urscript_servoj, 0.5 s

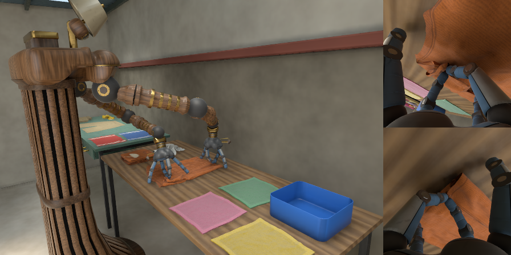R joints 33 76 -107 69 82 -70 -139, 787 -225 29, 0 0 -100, -100 1 0, 0, tips 0 -11 176, 116 0 177, 2 4 171, -125 0 174. L joints 19 58 -107 108 58 -59 -8, 420 -210 27, -9 -45 -89, 19 87 -45, 0, tips 0 10 176, 120 0 175, 0 -9 175, -128 0 171. Torso joints 381. Base. Camera -379 -1419 649, 62 75 -22, 77 -64 -4
servoj([0.5722, 1.3302, -1.8626, 1.2126, 1.4360, -1.2200, -2.4276]) # right
rq_move(255) # right
set_thumb([0.000, -0.011, 0.176]) # right
set_index([0.116, 0.000, 0.177]) # right
set_middle([0.002, 0.004, 0.171]) # right
set_ring([-0.125, 0.000, 0.174]) # right
servoj([0.3350, 1.0197, -1.8712, 1.8888, 1.0090, -1.0264, -0.1343]) # left
rq_move(255) # left
set_thumb([0.000, 0.010, 0.176]) # left
set_index([0.120, 0.000, 0.175]) # left
set_middle([0.000, -0.009, 0.175]) # left
set_ring([-0.128, 0.000, 0.171]) # left
set_torso([0.381])
set_base([0.000, 0.000, 0.0000])

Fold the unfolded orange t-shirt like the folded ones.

set_thumb([0.000, 0.003, 0.167]) # right
set_index([0.115, 0.000, 0.177]) # right
set_middle([0.000, -0.010, 0.162]) # right
set_ring([-0.129, 0.000, 0.170]) # right
servoj([0.2992, 1.0467, -1.8405, 1.9007, 1.0244, -1.0827, -0.0989]) # left
set_thumb([0.000, -0.003, 0.167]) # left
set_index([0.116, 0.000, 0.176]) # left
set_middle([0.000, 0.012, 0.161]) # left
set_ring([-0.121, 0.000, 0.175]) # left
